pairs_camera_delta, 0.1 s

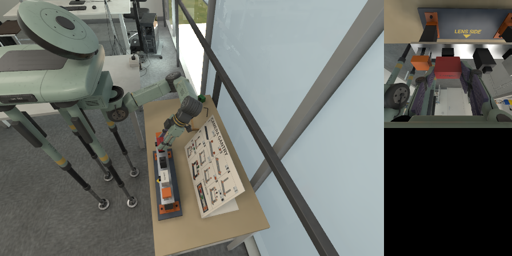R -142 64 865, -57 62 54, 21 74 -63, 53. Base. Camera 939, 4 -65 -76

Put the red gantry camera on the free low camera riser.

position x=+0 y=+3 z=+4 grip=-8 | base forward=+0 left=+0 turn_left=+0.0
